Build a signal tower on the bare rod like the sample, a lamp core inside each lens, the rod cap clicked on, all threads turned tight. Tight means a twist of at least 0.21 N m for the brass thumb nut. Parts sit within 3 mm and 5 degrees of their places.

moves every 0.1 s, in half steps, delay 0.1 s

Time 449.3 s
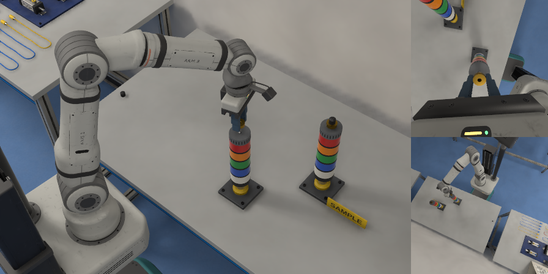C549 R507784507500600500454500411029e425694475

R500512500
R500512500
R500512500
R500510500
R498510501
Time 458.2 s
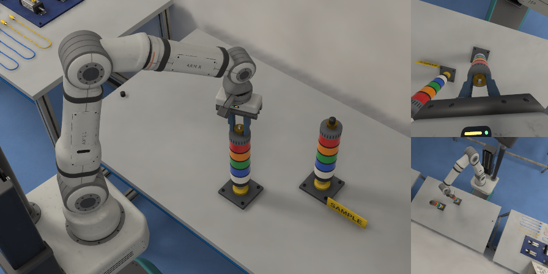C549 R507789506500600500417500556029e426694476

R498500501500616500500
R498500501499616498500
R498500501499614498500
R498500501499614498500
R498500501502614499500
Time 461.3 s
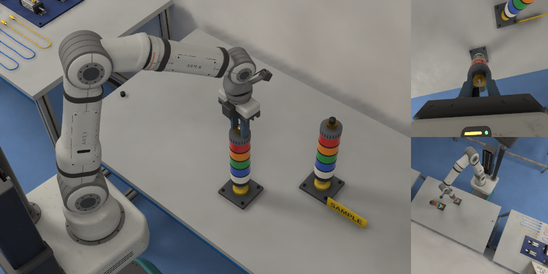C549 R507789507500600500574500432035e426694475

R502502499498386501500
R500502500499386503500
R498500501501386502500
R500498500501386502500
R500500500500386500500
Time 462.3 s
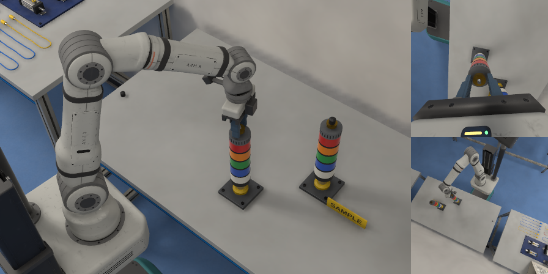C549 R507789507500600500525500597036e426694476

R499500498498384501500
R500500500499384503500
R500500500501386502500
R500500500501386502500
R500500500500386500500
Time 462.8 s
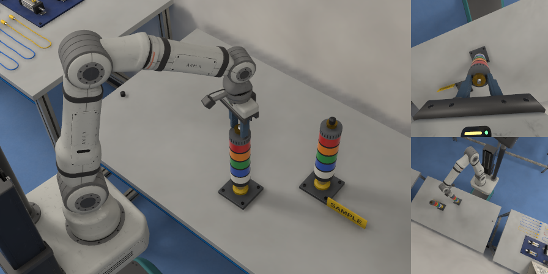C549 R507789506500600500429500571036e426694476

R501500502500384500500
R500498500500384500500
R500498500498386501500
R500500500498386501500
R500500500500386500500
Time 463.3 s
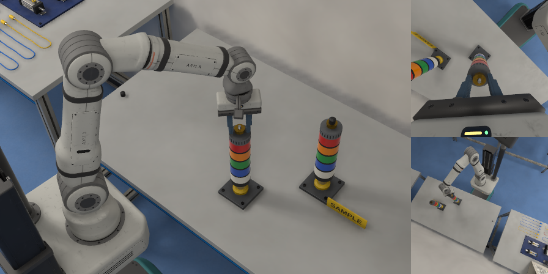C549 R507789507500600500403500475036e426694476

R499500498501386502500
R499500498501384502500
R500500500500384500500
R500500500500388500500
R500498500500404500500
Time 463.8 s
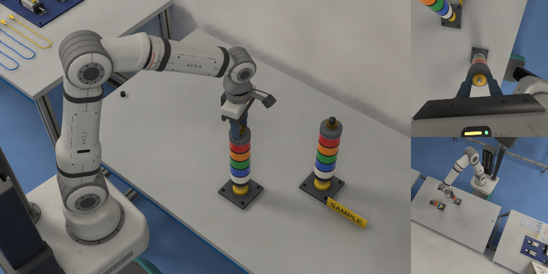C549 R507789507500600500472500404036e426694476

R500500500500428500481
R500500500500484500500
R500500500500540500500
R500498500500584500500
R500498500500606500500
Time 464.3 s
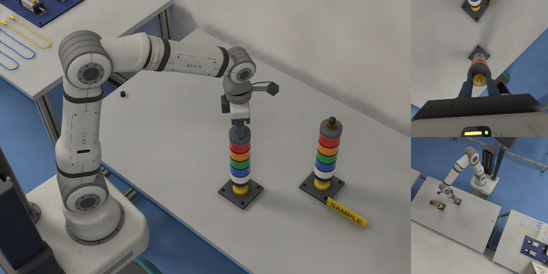C549 R507789506500600500491500400029e426694476

R500498500499614498500
R500498500499614498500
R500498500499614498500
R500498500502616499500
R500498500501616497500
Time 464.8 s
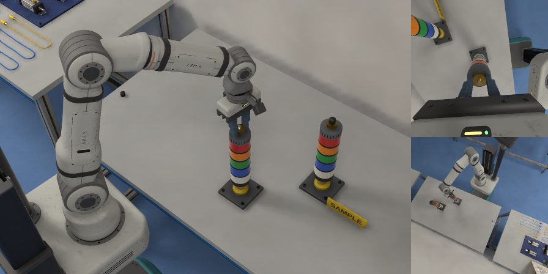C549 R507789507500600500410500456029e426694476

R500498500499614498500
R498498501499614498500
R498500501501614497500
R498500501501614497500
R498498501500616500500
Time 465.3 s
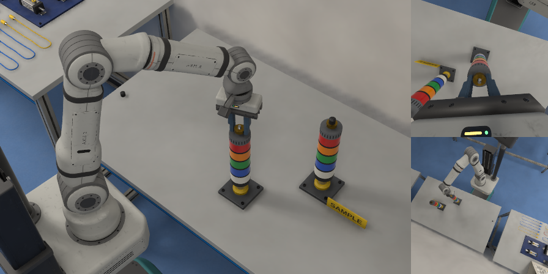C549 R507789507501600500422500563029e426694476

R498498501500616500500
R498498501500614500500
R498500501502614499500
R498500501502616499500
R498500501500616500500
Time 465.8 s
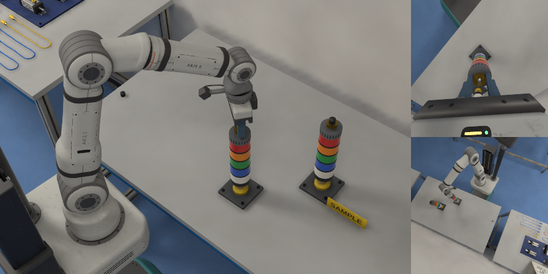C549 R507789506500600500505500600029e426694476

R498500501500614500500
R498500501500614500500
R498500501501614497500
R498500501501616497500
R499500503502616499500
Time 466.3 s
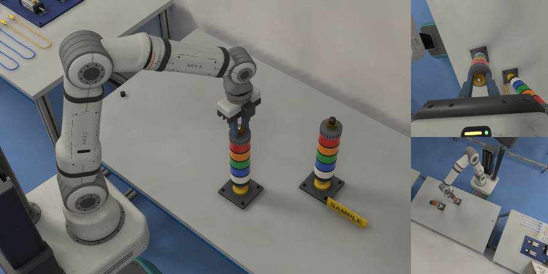C549 R507789506500600500588500547029e426694476

R499500503500614500500
R499500503500614500500
R499500503499614498500
R499500503501612497500
R499500503501598497500
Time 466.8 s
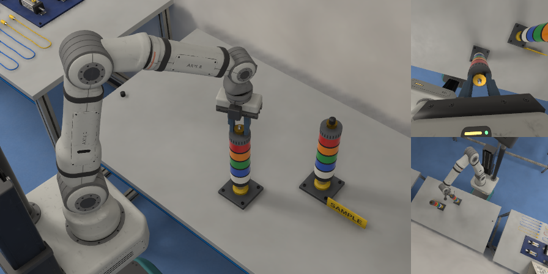C549 R507789506500600499586500448029e426694476

R499500503500578500500
R498500501500544500500
R498500501500516500500
hold
hold
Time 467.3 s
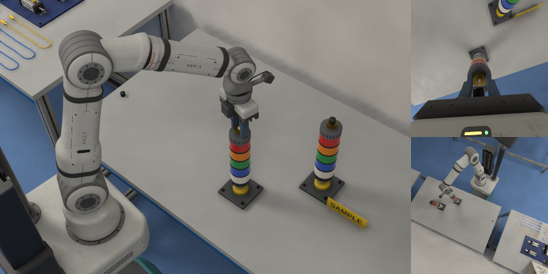C549 R507789506500600500553500415029e426694476

R498500501500470500510
R498500501500440500507
R501500502500412500500
R500498500501394502500
R500500500499386503500
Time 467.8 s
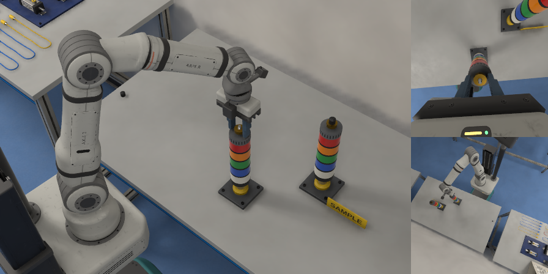C549 R507789507500600500586500448036e426694476

R500500500498386501500
R500500500500386500500
R500500500501386502500
R499500498501384502500
R500500500500384500500
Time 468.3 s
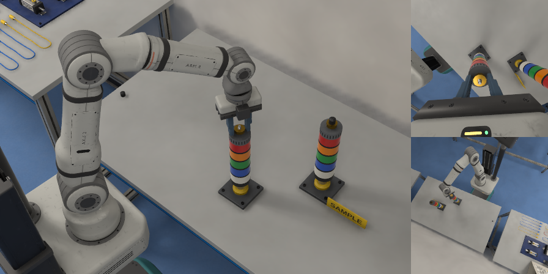C549 R507789507500600500588500547036e426694476

R500498500500386500500
R500498500498386501500
R500500500499386503500
R500500500499386503500
R500500500500386500500
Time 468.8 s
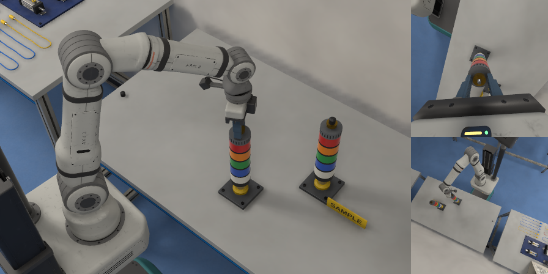C549 R507789507500600500504500600036e426694476

R500500500500384500500
R500500500500384500500
R500500500499386503500
R500500500499386503500
R500500500500386500500
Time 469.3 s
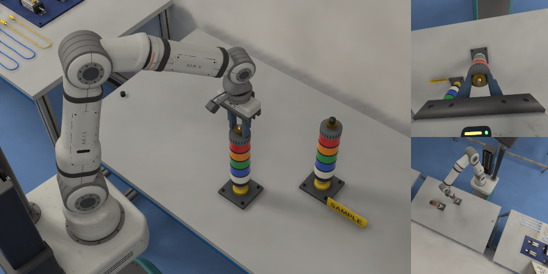C549 R507789507500600500416500555036e427694476

R500500500500386500500
R499498498500386500500
R500498500498384501500
R500500500500384500500
R500500500501386502500
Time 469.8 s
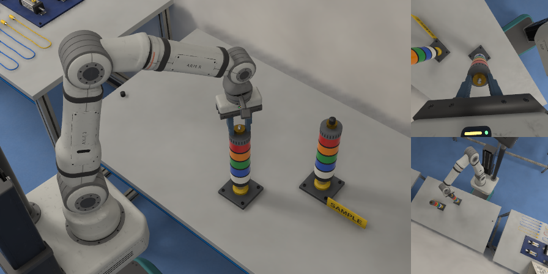C549 R507789507500600500411500455036e426694476

R499500498499386503500
R500500500498386501500
R500500500500388500500
R500500500500402500500
R500500500500428500481
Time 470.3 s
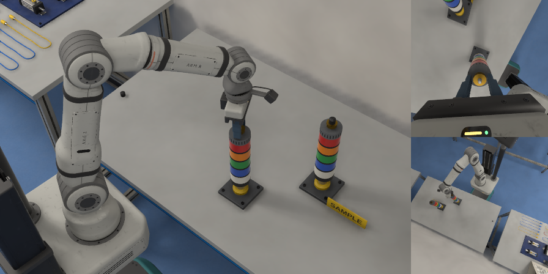C549 R507789507500600500491500400036e426694476

R500500500500484500500
R500498500500542500500
R500498500502584499500
R500498500502604499500
R500498500500614500500
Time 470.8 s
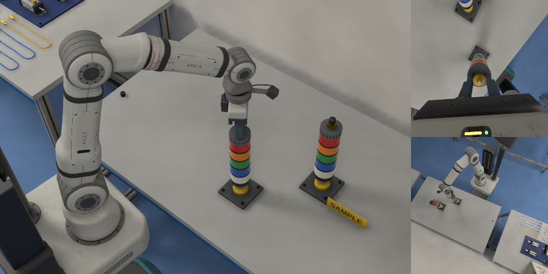C549 R507789507500600500472500404029e426694476

R500500500500616500500
R500500500499614498500
R500500500499614498500
R500500500499614498500
R500500500501616497500
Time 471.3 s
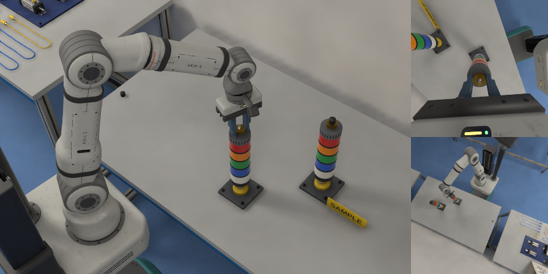C549 R507789507500600500403500475029e427694476

R500500500501616497500
R498500501501614497500
R498500501500614500500
R498500501500614500500
R498498501500616500500
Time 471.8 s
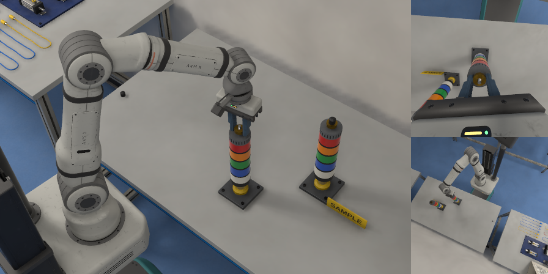C549 R507789507500600500429500571029e426694476

R498500501500616500500
R498500501500614500500
R498500501499614498500
R498500501499616498500
R498500501502616499500
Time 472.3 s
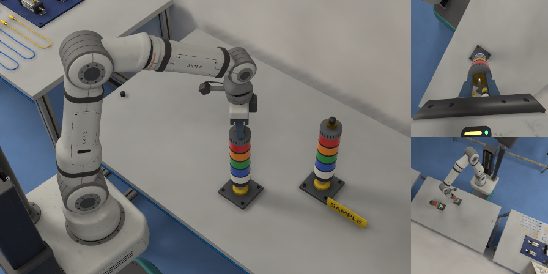C549 R507790506500600500525500597029e426694476

R498500501502614499500
R498500501502614499500
R498500501499614498500
R499500503499614498500
R499500503501614497500
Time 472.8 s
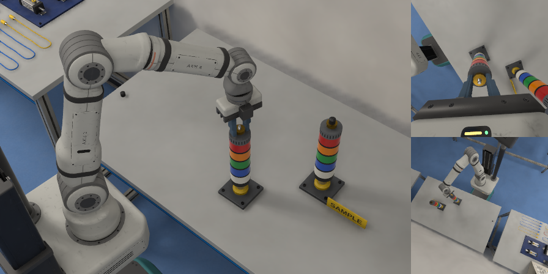C549 R507790506500600499596500528029e427694476

R499500503501616497500
R499500503501616497500
R499500503501612497500
R499500503499596498500
R499500503499576498500
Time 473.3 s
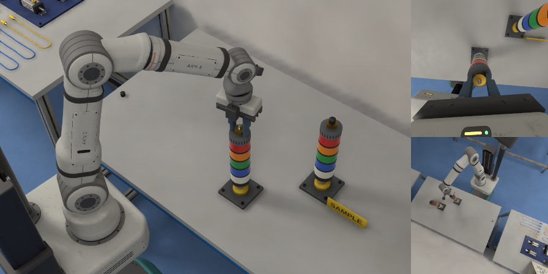C549 R507790506500600500574500433029e426694476

R499498503499544498500
R501498502500518500500
hold
hold
R501498502500472500510
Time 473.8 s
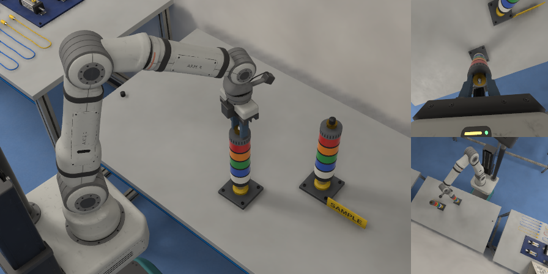C549 R507790506500600500553500415029e427694476

R501498502500442500507
R501498502500416500500
R500500500500402500500
R499500498500394500500
R499500498500392500500
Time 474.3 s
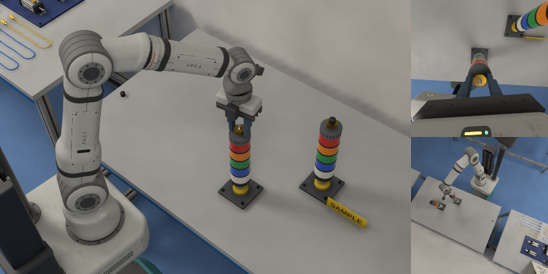C549 R507790507500600500593500463036e426694476

R500500500498392501500
R500500500499394503500
R500500500499394503500
R500500500501394502500
R500500500500392500500
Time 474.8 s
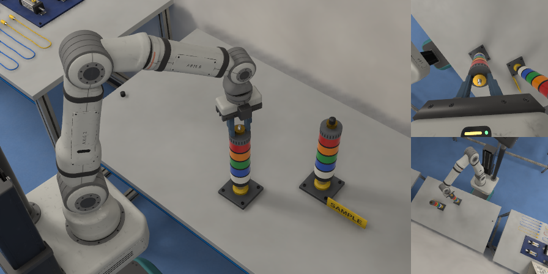C549 R507790507500600500583500556036e426694476

R500500500500392500500
R500498500500394500500
R500498500501394502500
R500500500499394503500
R500500500498392501500
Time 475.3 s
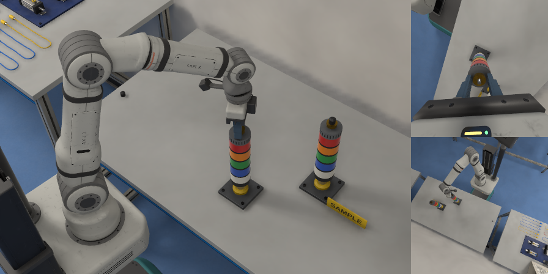C549 R507789507500600500502500600036e426694476

R498500501500392500500
R498500501500394500500
R500500500498394501500
R502500499499394503500
R500500500501392502500
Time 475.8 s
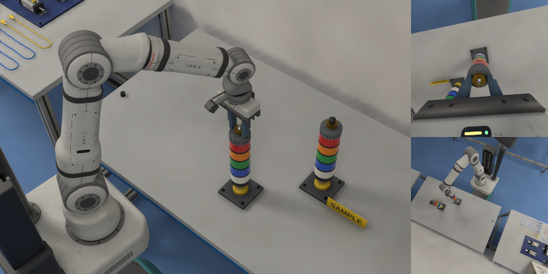C549 R507790507500600500419500558036e426694476

R499500498500392500500
R500498500500394500500
R500498500500394500500
R500500500498394501500
R500500500498392501500
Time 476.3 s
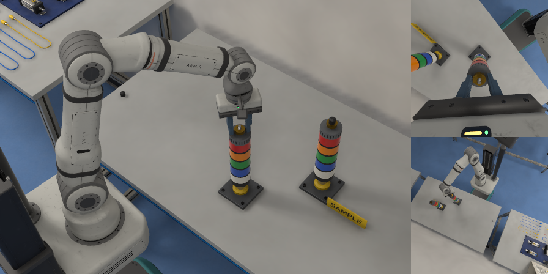C549 R507790507500600500406500466036e426694476

R500500500501392502500
R500500500501396502500
R499500498500410500500
R498500501500434500481
R500500500500488500500
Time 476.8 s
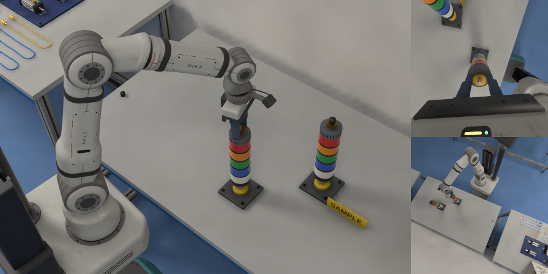C549 R507790507500600500467500406036e426694476

R500500500500542500500
R500500500500582500500
R500500500499604498500
R500500500499612498500
R500500500501614497500
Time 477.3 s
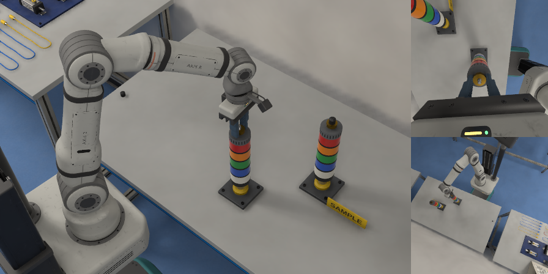C549 R507790507500600500423500437029e426694476

R500500500502614499500
R500500500502614499500
R500500500499614498500
R498500501499614498500
R498500501499614498500
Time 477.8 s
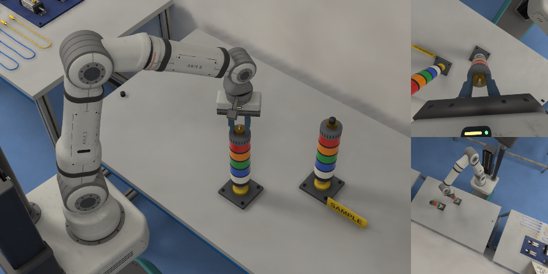C549 R507790507500600500406500534029e427694476

R498500501501614497500
R498498501501614497500
R498498501500616500500
R498498501500614500500
R498498501500614500500
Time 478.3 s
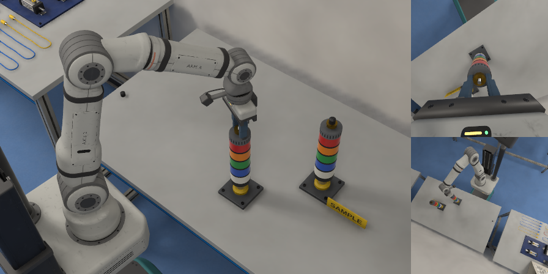C549 R507790507500600500481500598028e427694476

R498498501499614498500
R498498501499614498500
R498500501501614497500
R498500501502614499500
R499500503502616499500
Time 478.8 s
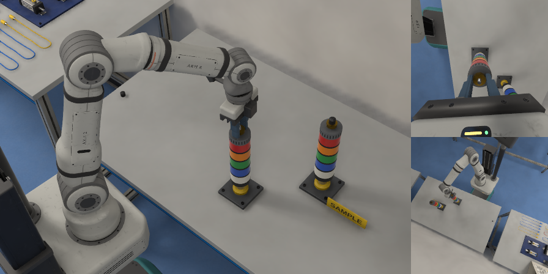C549 R507790506500600500574500567029e427694476

R499498503501612497500
R499498503501598497500
R499498503501578497500
R499498503500546500500
R499498503500518500500
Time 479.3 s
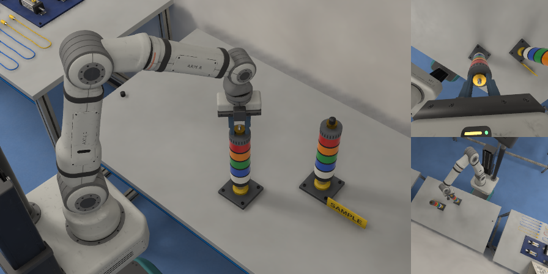C549 R507790506500600500600500490029e427694476

hold
hold
R499498503502500499510
hold
hold
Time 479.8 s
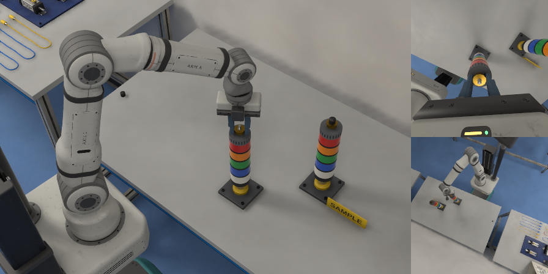C549 R507790506500600500599500487031e426694476

R499498503500500500500
R500500500
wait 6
R500500500
hold
hold
R500488500
R501474504
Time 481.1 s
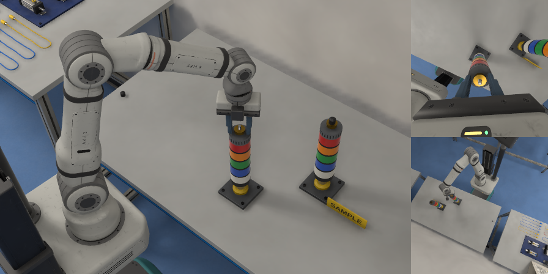C549 R507790507500600500599500487039e426694476

R501468523499496498500
R500474546500490500495
R488490575502484499500
R473508593504482499500
R455520594504484501500
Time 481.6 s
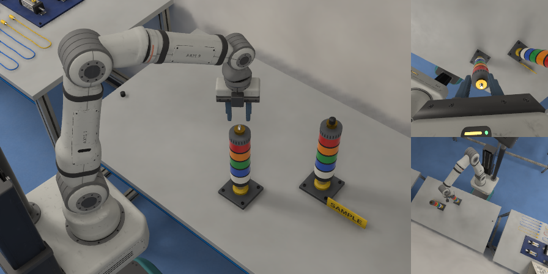C549 R505785518500600501600500495033e426695479

R445528589504486501500
R436534583504488501500
R433538580504490501500
R430540575503490501500
R428542571503490501500
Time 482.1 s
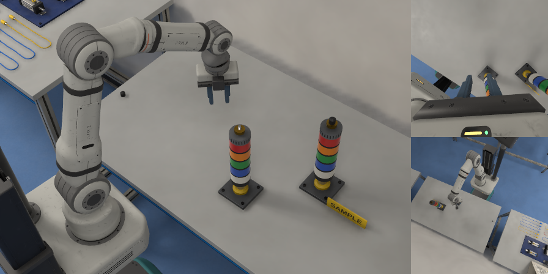C549 R490793541500600503600500506034e425695485

R426542570504492501500
R425544568504492501500
R427544568504492501500
R427546568503492501500
R427546566503492501500
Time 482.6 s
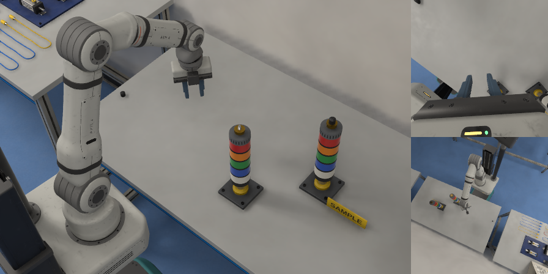C549 R471804559500600505599500514034e423697494

R424546564502492499500
R424546564502494499500
R424548564501494502500
R426548564501492502500
R426548564503492501500
